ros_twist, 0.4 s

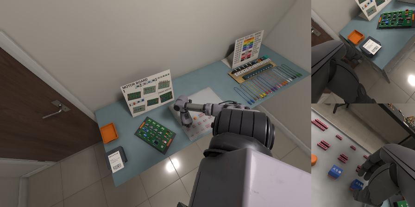R 112 -468 45, 0 0 -100, -80 60 0, 27, tips 15 26 124, 22 68 125, 5 68 125, -11 40 66, -27 38 59. L 346 279 370, -23 8 -97, -55 81 20, 96, tips 15 12 123, 26 -105 124, 5 -106 125, -16 -106 122, -40 -102 103. Base. Head -64 60. Camera 189 -60 936, 22 -45 -87, -90 -44 0

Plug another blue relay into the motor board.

right_twist: {linear: {x: -0.002, y: 0.004, z: -0.034}, angular: {x: 0.00, y: 0.00, z: 0.02}}
right_gripper: {position: 0.027}
right_thumb: {thumb_x: 0.000, thumb_y: 0.000, thumb_z: 0.000}
right_index: {index_x: 0.000, index_y: 0.000, index_z: 0.000}
right_middle: {middle_x: 0.000, middle_y: 0.000, middle_z: 0.000}
right_ring: {ring_x: 0.000, ring_y: 0.000, ring_z: 0.000}
right_little: {little_x: 0.000, little_y: 0.000, little_z: 0.000}
left_twist: {linear: {x: 0.000, y: 0.000, z: 0.000}, angular: {x: 0.00, y: 0.00, z: 0.00}}
left_gripper: {position: 0.096}
left_thumb: {thumb_x: 0.000, thumb_y: 0.000, thumb_z: 0.000}
left_index: {index_x: 0.000, index_y: 0.000, index_z: 0.000}
left_middle: {middle_x: 0.000, middle_y: 0.000, middle_z: 0.000}
left_ring: {ring_x: 0.000, ring_y: 0.000, ring_z: 0.000}
left_little: {little_x: 0.000, little_y: 0.000, little_z: 0.000}
cmd_vel: {linear: {x: 0.000, y: 0.000}, angular: {z: 0.000}}
head: {pan: 0.00, tilt: 0.00}
